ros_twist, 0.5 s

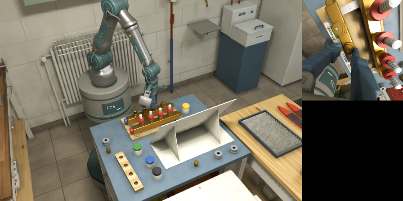R 394 182 951, 0 0 -100, 78 -63 0, 31. Base. Camera 1512 -313 1973, -72 31 -63, 43 90 -5

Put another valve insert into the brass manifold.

twist: {linear: {x: 0.017, y: -0.070, z: 0.078}, angular: {x: 0.00, y: 0.00, z: 0.07}}
gripper: {position: 0.031}
cmd_vel: {linear: {x: 0.000, y: 0.000}, angular: {z: 0.000}}
